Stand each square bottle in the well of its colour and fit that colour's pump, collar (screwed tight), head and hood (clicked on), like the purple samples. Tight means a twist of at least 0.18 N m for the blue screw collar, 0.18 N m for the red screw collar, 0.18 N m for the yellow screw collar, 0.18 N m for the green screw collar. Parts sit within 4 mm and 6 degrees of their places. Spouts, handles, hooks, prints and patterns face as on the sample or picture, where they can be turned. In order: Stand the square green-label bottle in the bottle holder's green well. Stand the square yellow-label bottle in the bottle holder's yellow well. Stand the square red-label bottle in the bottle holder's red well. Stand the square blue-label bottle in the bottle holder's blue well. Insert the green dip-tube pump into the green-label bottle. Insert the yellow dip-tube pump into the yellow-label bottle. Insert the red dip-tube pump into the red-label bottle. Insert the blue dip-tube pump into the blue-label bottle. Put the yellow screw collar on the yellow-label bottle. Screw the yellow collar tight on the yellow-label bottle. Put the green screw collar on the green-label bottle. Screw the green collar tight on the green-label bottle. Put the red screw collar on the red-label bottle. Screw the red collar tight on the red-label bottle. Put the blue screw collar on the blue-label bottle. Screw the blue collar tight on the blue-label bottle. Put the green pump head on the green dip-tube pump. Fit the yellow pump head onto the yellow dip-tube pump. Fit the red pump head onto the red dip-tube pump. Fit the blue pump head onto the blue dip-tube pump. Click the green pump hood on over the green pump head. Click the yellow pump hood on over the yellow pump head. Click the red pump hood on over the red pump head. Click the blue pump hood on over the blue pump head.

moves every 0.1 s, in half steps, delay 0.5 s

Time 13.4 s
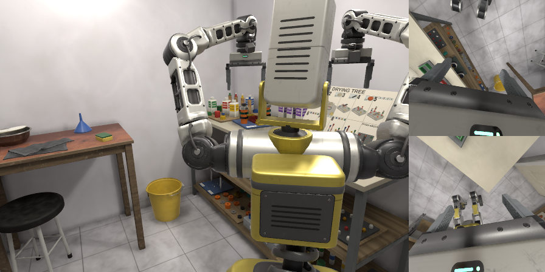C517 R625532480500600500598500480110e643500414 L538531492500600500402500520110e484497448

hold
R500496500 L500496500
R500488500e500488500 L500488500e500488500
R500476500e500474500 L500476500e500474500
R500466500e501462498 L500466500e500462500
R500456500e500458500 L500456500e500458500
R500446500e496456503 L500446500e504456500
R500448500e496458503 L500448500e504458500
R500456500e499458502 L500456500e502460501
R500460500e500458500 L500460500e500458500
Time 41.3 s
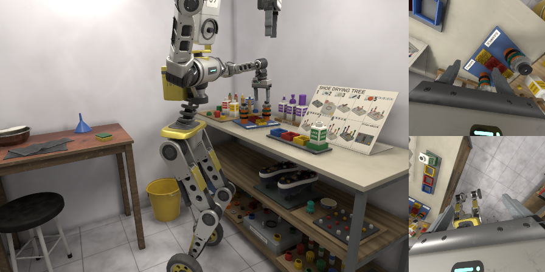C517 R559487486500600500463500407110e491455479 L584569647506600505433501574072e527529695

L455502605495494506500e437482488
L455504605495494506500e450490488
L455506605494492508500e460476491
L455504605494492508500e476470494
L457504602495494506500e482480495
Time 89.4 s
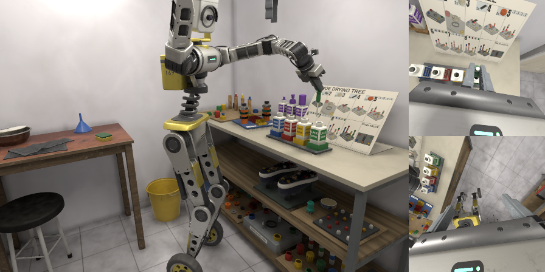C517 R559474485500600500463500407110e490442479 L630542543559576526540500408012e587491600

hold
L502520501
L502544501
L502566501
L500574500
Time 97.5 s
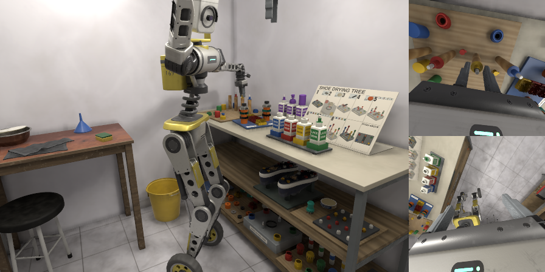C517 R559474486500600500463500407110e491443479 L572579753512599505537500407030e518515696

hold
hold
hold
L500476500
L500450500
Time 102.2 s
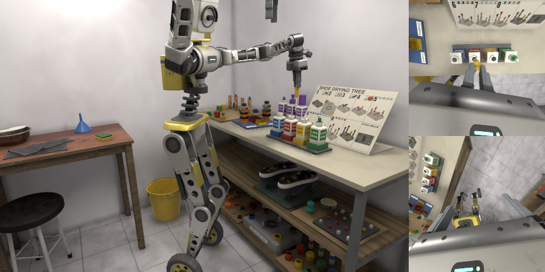C517 R559474486500600500463500407110e491442479 L617542571512599504522501403012e590500637

L502508501500502500500
hold
hold
hold
L499520502
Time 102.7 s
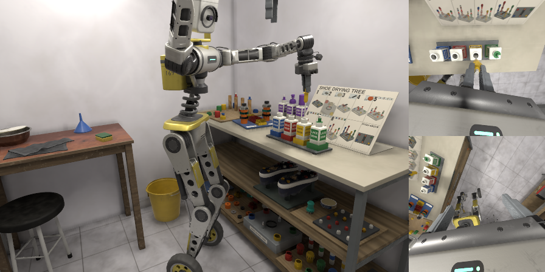C517 R559474486500600500463500407110e491442479 L620545557513599503522500402012e591500624

L499542502
L501566503
L502576501
L500572500
L500560500499500497500
L500550500
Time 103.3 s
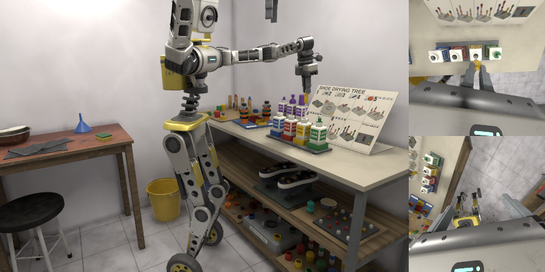C517 R559474486500600500463500407110e491442479 L620549558512599503521501402012e591503624

L500542500
L500540500
L498542499
L498530499
L500518500
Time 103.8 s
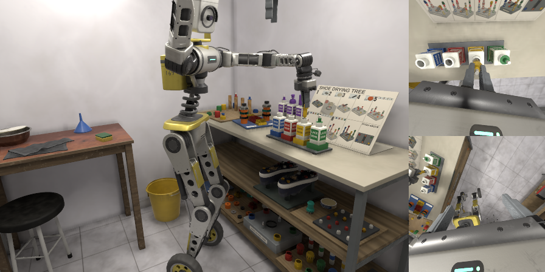C517 R559474486500600500463500407110e491442479 L620566558513599503521500402012e591511625

hold
hold
hold
L500502500500500500518
hold
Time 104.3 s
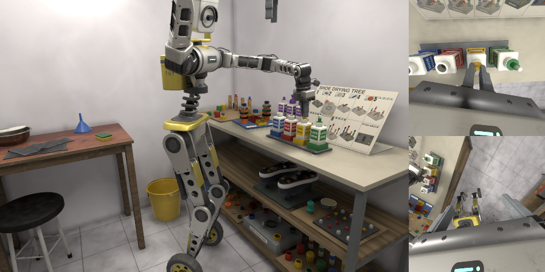C517 R559474486500600500463500407110e491442479 L620576558513599503521500402012e591515625

hold
hold
L500486500
L500466500
L498448508500498500500
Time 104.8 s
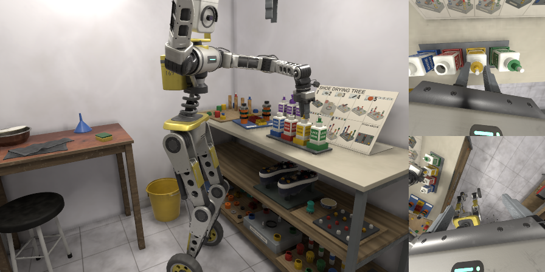C517 R559474486500600500463500407110e491442479 L620576558513599503521500402030e591515625

L494444524500494500500
L489448548501490498500
L480456573502490496500
L476466591502490496500
L474476603502488496500
L472484607502486496500
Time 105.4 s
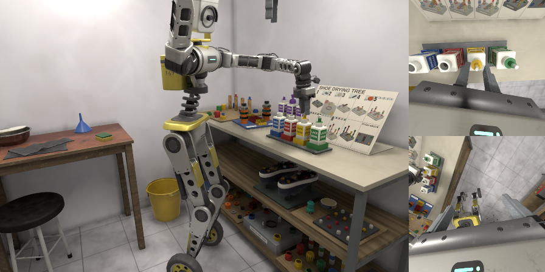C517 R559474485500600500463500407110e491442479 L620569559514599503522500402030e591511627

L471490609501486498500
L470494611501488498500e451488596
L472498612502488496500
L471500609504488497500
L471502609504488497500
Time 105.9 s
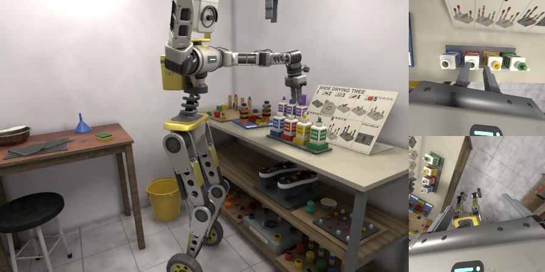C517 R559474486500600500463500407110e491442479 L614559581517598506532500405030e586507650

L471502609502488496500
L472504612502486496500
L470504611504486497500
L471504609503488499500
L472504607502488496500
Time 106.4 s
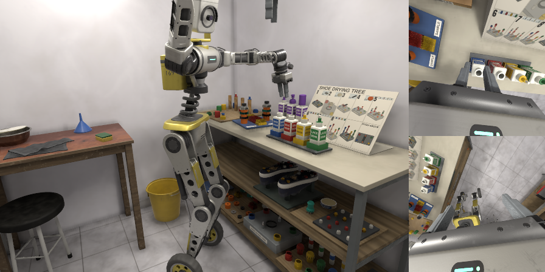C517 R559474486500600500463500407110e491442479 L606558610519598509542500409030e569505675

L471504609504488497500
L470506611504488497500e392492530
L472504612504486497500
L471504609502486496500
L471504609504488497500
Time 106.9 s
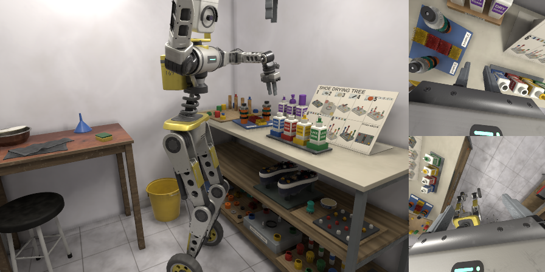C517 R559474486500600500463500407110e491442479 L599559639521597513553500415030e542503692

L471506609504488497500e418496498
L470506611504486497500
L470504611502486496500
L470504611504488497500
L471504609504488497500e454504490
